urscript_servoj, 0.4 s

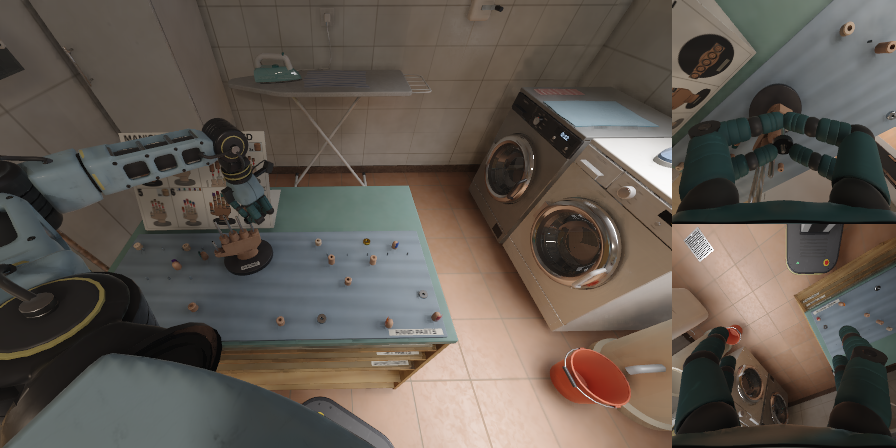R joints 0 133 35 114 -37 96 131, 334 -240 456, 0 0 -100, 0 100 0, 112, tips 19 -66 131, 19 66 131, -19 66 131, -19 -66 131. L joints 75 88 -83 108 -93 82 -79, 404 432 158, 1 -1 -100, -16 -99 1, 0, tips 19 5 108, 19 -7 108, -19 -14 108, -19 13 108. Torso joints 754. Base. Head 29 49. Camera 121 38 631, 58 31 -75, 48 -88 0
servoj([-0.0010, 2.3266, 0.6081, 1.9825, -0.6441, 1.6766, 2.2838]) # right
rq_move(0) # right
set_thumb([0.019, -0.066, 0.131]) # right
set_index([0.019, 0.066, 0.131]) # right
set_middle([-0.019, 0.066, 0.131]) # right
set_ring([-0.019, -0.066, 0.131]) # right
servoj([1.3147, 1.5446, -1.4445, 1.8884, -1.6153, 1.4318, -1.3866]) # left
rq_move(255) # left
set_thumb([0.019, 0.005, 0.108]) # left
set_index([0.019, -0.007, 0.108]) # left
set_middle([-0.019, -0.014, 0.108]) # left
set_ring([-0.019, 0.013, 0.108]) # left
set_torso([0.754])
set_base([0.000, 0.000, 0.0000])
set_head([0.4987, 0.8525])

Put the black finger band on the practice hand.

servoj([0.0007, 2.3255, 0.6079, 1.9837, -0.6440, 1.6771, 2.2844]) # right
servoj([1.2443, 1.5232, -1.4897, 1.8633, -1.6566, 1.3214, -1.3834]) # left
set_thumb([0.019, 0.003, 0.106]) # left
set_index([0.019, -0.002, 0.104]) # left
set_middle([-0.019, -0.009, 0.105]) # left
set_ring([-0.019, 0.009, 0.105]) # left
set_base([0.000, 0.000, -0.0003])
